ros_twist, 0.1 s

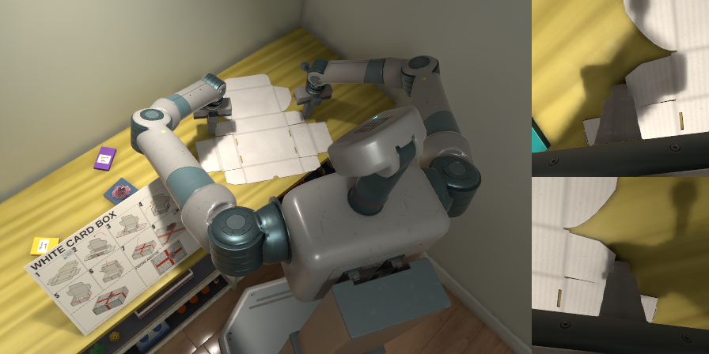R 701 -223 16, 8 -1 -100, 0 -100 1, 0. L 719 142 17, 9 1 -100, -11 -99 -2, 0. Base. Camera -229 350 1367, 45 -22 -86, -30 -95 8

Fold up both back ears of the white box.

right_twist: {linear: {x: -0.006, y: 0.053, z: 0.091}, angular: {x: 0.36, y: -0.04, z: -0.32}}
right_gripper: {position: 0.000}
left_twist: {linear: {x: -0.014, y: -0.048, z: 0.092}, angular: {x: -0.33, y: -0.01, z: 0.30}}
left_gripper: {position: 0.000}
cmd_vel: {linear: {x: 0.000, y: 0.000}, angular: {z: 0.00}}
